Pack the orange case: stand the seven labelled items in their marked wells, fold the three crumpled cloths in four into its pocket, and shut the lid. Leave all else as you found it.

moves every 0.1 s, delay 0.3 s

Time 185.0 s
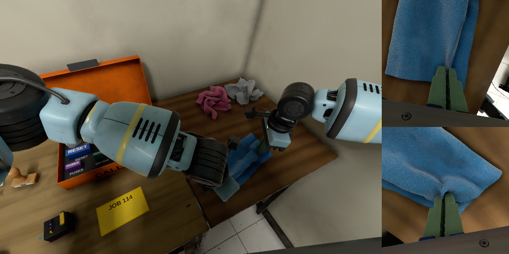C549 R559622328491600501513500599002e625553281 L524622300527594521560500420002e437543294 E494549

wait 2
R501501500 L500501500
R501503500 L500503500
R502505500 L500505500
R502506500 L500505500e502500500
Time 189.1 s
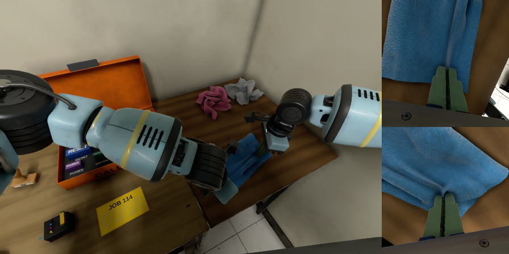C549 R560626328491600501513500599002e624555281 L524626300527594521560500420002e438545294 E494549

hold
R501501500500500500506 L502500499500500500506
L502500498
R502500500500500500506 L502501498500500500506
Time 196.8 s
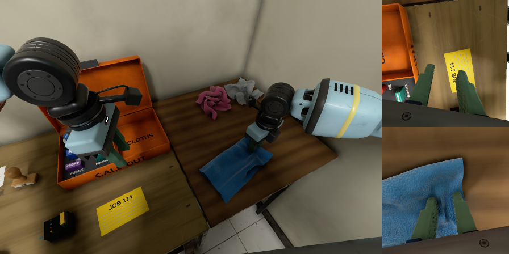C549 R557627334500600501581499558017e617556287 L463586301518598501510500400032e384523269 E494549

R500504499499500500496
hold
R500504499500500500497
R500503499
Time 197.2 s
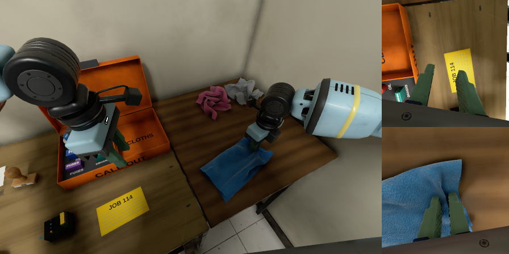C549 R557627334500600500582500558008e617556287 L464586301518598501510500400032e384523269 E494549

R501503500500500500497
R501504500
hold
hold
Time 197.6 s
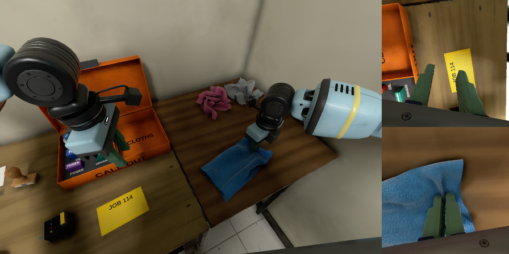C549 R557627334500600501581500558002e617557287 L464586301518598501510500400032e384523269 E494549

hold
R501503500499500500504
hold
hold
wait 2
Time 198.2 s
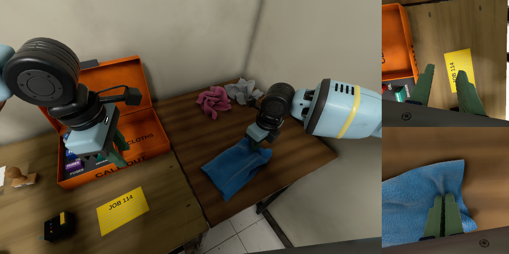C549 R556627334500600500581500558002e617557287 L464586301518598501510500400032e384523269 E494549

R501498500500500500510
R501495500500500500513
R501494501
R502495501500501500519
R503498502499501501500
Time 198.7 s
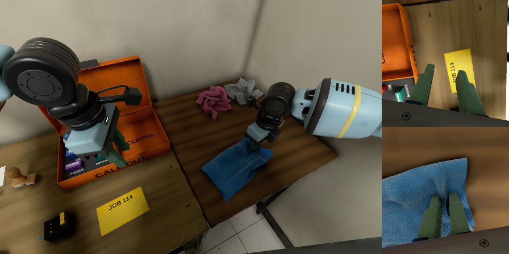C549 R557626334500600500581500558015e617556287 L464586300518598501510500400032e384523269 E494549

R504501503498500502500
R503502502499500502500
hold
hold
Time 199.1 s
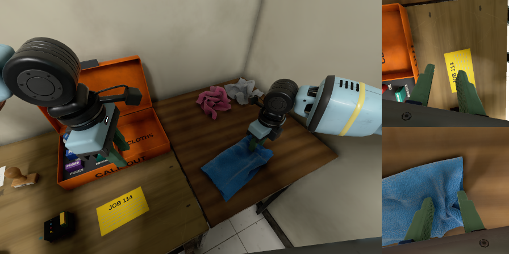C549 R558624335499600499582502558034e618556287 L464586301518598501510500400032e384523269 E494549

hold
R501500498499499500500
R503500497
hold
R501501499
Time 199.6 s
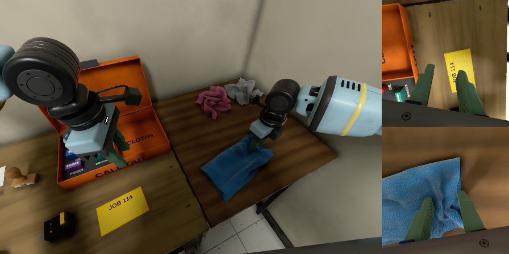C549 R558625335497600499582503557034e618556286 L463586300518598501510500400032e384523269 E494549

hold
hold
hold
R500501500
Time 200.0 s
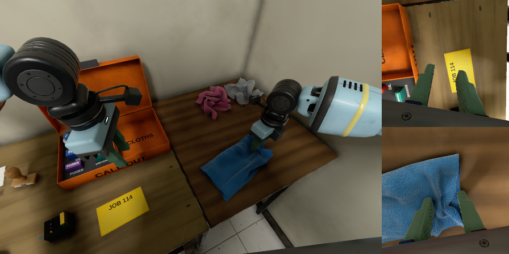C549 R559625334497600498581504558034e619556286 L463586300518598501510500400032e384523269 E494549

R500502500
R500504500
R500504500
R500504500
R500503500
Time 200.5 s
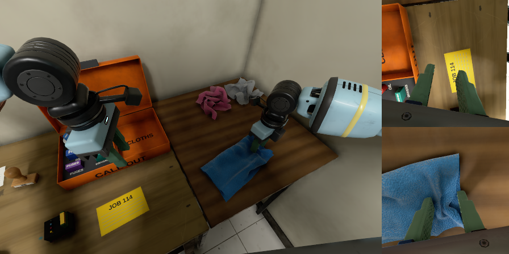C549 R559626334497600498581504558034e619556285 L463586300518598501510500400032e384523269 E494549

R500500500
hold
hold
hold
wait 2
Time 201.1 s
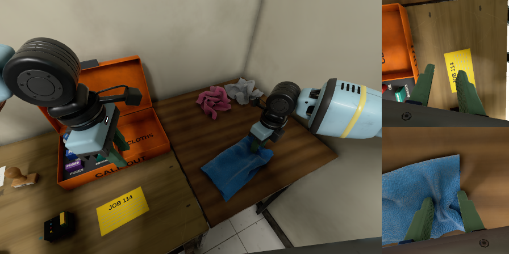C549 R559626334497600498581503558034e619557285 L463586300518598501510500400032e384523268 E494549

R500501500500500500494
R499501499
R498502499500500500493
R498502498
R498503498500500500497
R498503498
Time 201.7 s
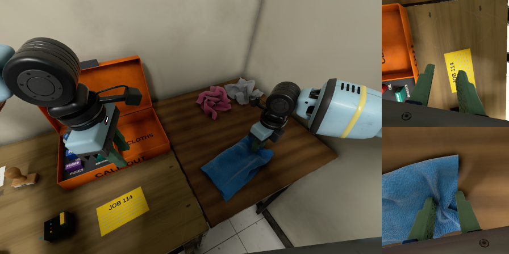C549 R559627334497600498581503558028e619557286 L463586300518598501510500400032e384523269 E494549

R498503498499499500496
R497503498
R497503498499500500493
R498503497
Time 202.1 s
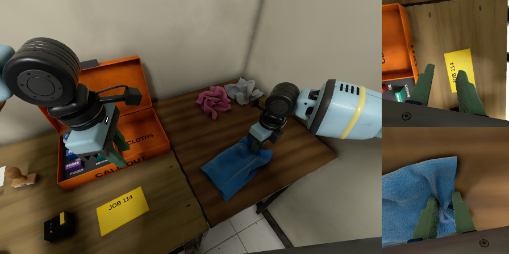C549 R558627333497600498581503558021e619557286 L463586301518598501510500400032e384523269 E494549

R498503497500500500496
R498503497
R497503497499500500497
hold
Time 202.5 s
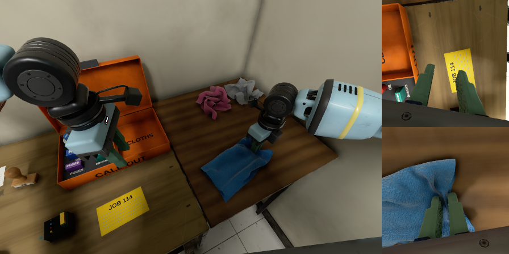C549 R557627333498600498581503558010e618557286 L464586301518598501510500400032e384523269 E494549

hold
R499503499500500500504
hold
hold
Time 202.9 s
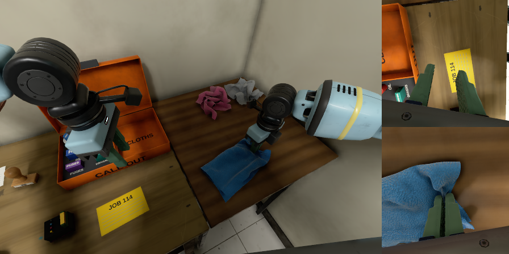C549 R556627332498600498581503558003e618557286 L464586301518598501510500400032e384523269 E494549

R500503499
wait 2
R500499499
R500497499
R499494499
R499490499501500499500
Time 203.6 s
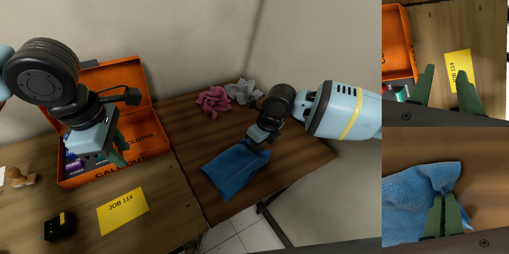C549 R556627332498600498581503558003e618557286 L463586301518598501510500400032e384523269 E494549

R499488499
R498488499
R498489498500500499500
R499489498
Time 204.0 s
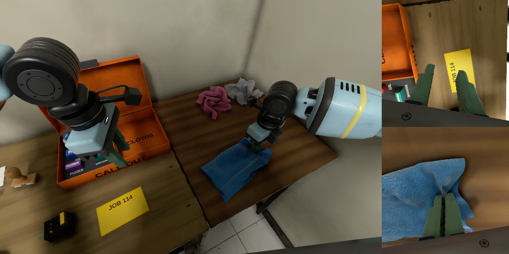C549 R555623331498600499581502558003e618556286 L463586300518598501510500400032e384523269 E494549

R499492499
R499495500
hold
R500499500
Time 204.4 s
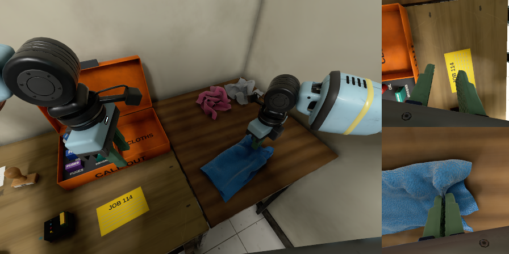C549 R555619331499600499581501558003e618554286 L463586300518598501510500400032e384523269 E494549

hold
hold
R501502501501500500500
R502504502
R503507503
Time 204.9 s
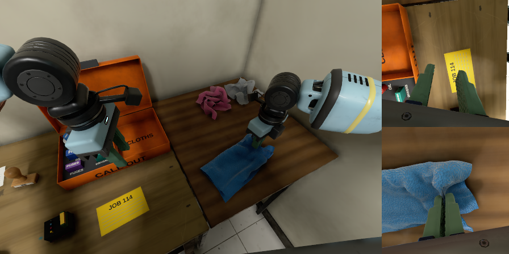C549 R555618331499600499581501558003e618554286 L463586300518598501510500400032e384523269 E494549

R504508504500500499500
R504509504501499499500
R503508504
R503506503
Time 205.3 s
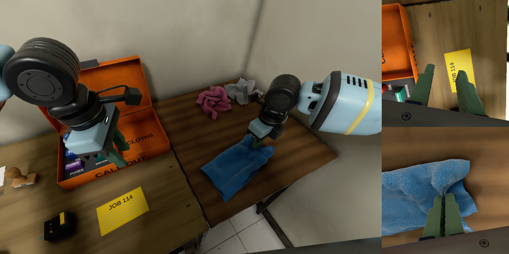C549 R556620332499600500582501558003e619555286 L463586300518598501510500400032e384523269 E494549

R502504502
hold
R500501500
hold
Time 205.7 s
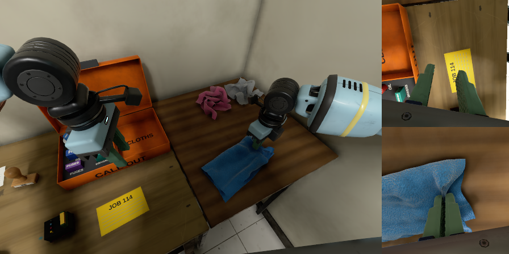C549 R557623333500600500581500559003e618556286 L463586300518598501510500400032e384523269 E494549

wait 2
R500501500
R500502500
R500503500
R500504500
R500504500
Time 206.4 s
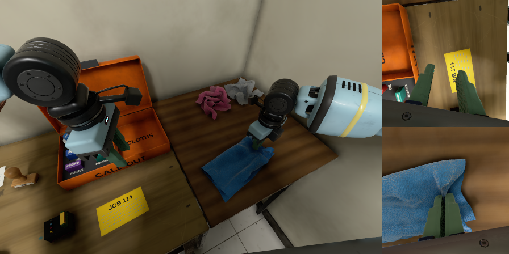C549 R557623333500600501581500559003e618556286 L463586300518598501510500400032e384523269 E494549

R500503500
R500503500
R500504500
R501504500
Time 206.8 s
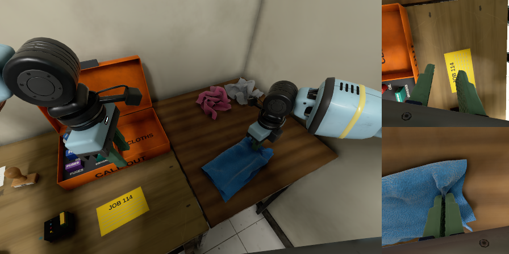C549 R557625333500600501581500559003e618557286 L463586300518598501510500400032e384523269 E494549

R501503500
R500503500
R500504500
R500500500
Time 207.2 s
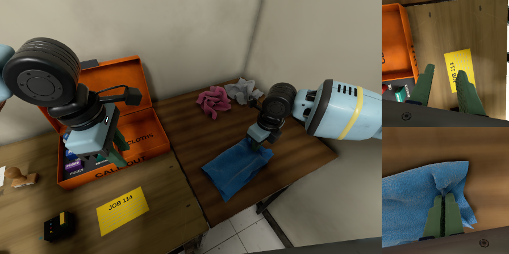C549 R557626333500600500581500559003e618558286 L463586300518598501510500400032e384523269 E494549

hold
hold
hold
hold
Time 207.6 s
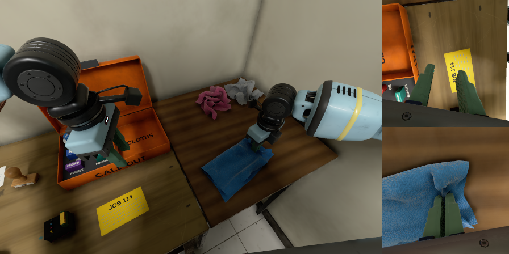C549 R557627333500600501581500559003e618558286 L463586301518598501510500400032e384523269 E494549

hold
R500500500500500500510
R501500500
R502500501500500500510
hold
R501500501
hold
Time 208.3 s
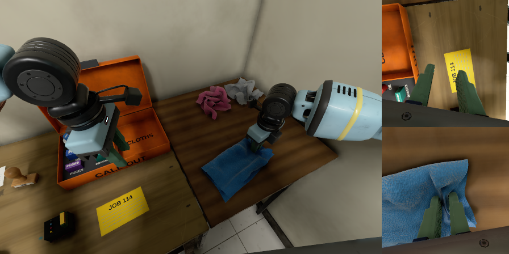C549 R557627333500600501581500559013e618558286 L463586300518598501510500400032e384523269 E494549

hold
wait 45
R500501500500500500506
R501501501
R502500501500500500506
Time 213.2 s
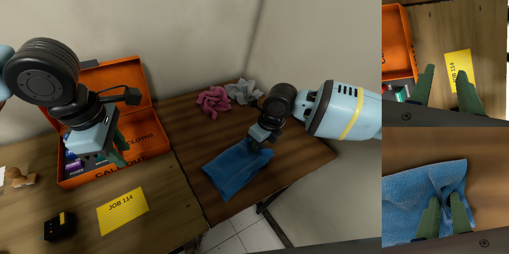C549 R558627334500600500581500559016e618558286 L463586300518598501510500400032e384523269 E494549

R502500501
R502501501500500500506
R501501502
R501501502
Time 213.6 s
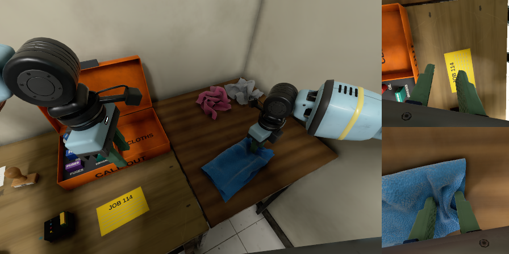C549 R558627334500600501581500559027e618558286 L464586300518598501510500400032e384523269 E494549

R501501501
hold
hold
R502499501500501499500
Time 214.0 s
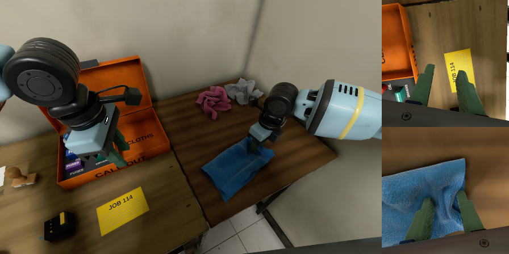C549 R559627335500600501581500559033e618558286 L464586301518598501510500400032e384523269 E494549

R504497503
R507497506
R511498508
R512499509
R511499509
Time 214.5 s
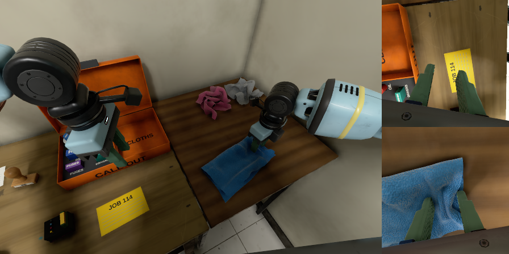C549 R560626335501600501581499558033e618557286 L463586300518598501510500400032e384523269 E494549

R510497508
R508494507
R504490504
R501487502
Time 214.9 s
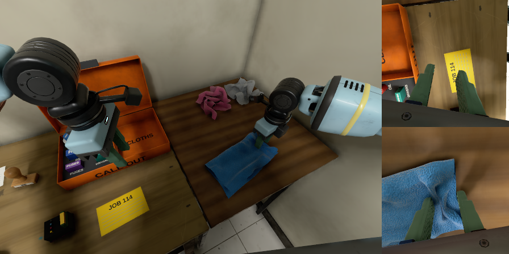C549 R564626339501600500582499558033e619557285 L463586300518598501510500400032e384523269 E494549

R499485501
R499485500
R499485500
R499486501
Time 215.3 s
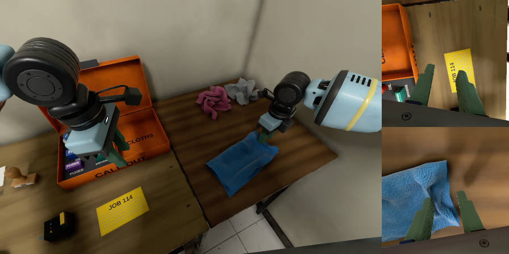C549 R566622341501600500582499558033e620556285 L463586300518598501510500400032e384523269 E494549

R499487501
R499489500
R500491500
R500494500
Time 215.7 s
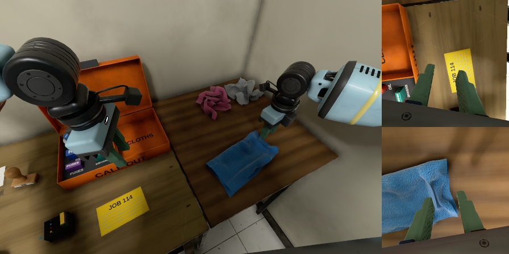C549 R566615341501600501582499558033e620553285 L463586300518598501510500400032e384523269 E494549

R500497501
hold
hold
hold
